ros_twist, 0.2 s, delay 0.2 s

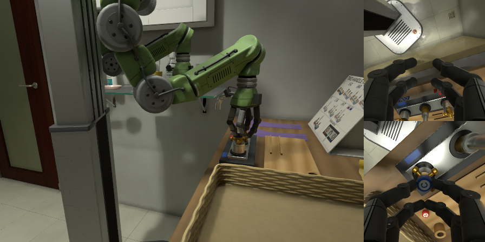R 410 -119 115, 0 1 -100, 87 50 0, 19, tips 18 -17 146, 18 18 146, -18 6 143, -18 -6 143. L 243 170 191, 0 0 -100, 70 71 0, 24, tips 18 20 147, 18 -20 147, -18 -20 147, -18 20 147. Base. Camera 155 -793 345, 8 96 -26, 100 -9 -1

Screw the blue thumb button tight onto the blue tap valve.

right_twist: {linear: {x: -0.034, y: 0.004, z: 0.002}, angular: {x: 0.01, y: -0.01, z: -1.95}}
right_gripper: {position: 0.004}
right_thumb: {thumb_x: 0.000, thumb_y: 0.000, thumb_z: 0.000}
right_index: {index_x: 0.000, index_y: 0.000, index_z: 0.000}
right_middle: {middle_x: 0.000, middle_y: 0.000, middle_z: 0.000}
right_ring: {ring_x: 0.000, ring_y: 0.000, ring_z: 0.000}
left_twist: {linear: {x: -0.002, y: 0.000, z: 0.000}, angular: {x: 0.00, y: 0.00, z: 0.00}}
left_gripper: {position: 0.024}
left_thumb: {thumb_x: 0.000, thumb_y: 0.000, thumb_z: 0.000}
left_index: {index_x: 0.000, index_y: 0.000, index_z: 0.000}
left_middle: {middle_x: 0.000, middle_y: 0.000, middle_z: 0.000}
left_ring: {ring_x: 0.000, ring_y: 0.000, ring_z: 0.000}
cmd_vel: {linear: {x: 0.000, y: 0.000}, angular: {z: 0.00}}
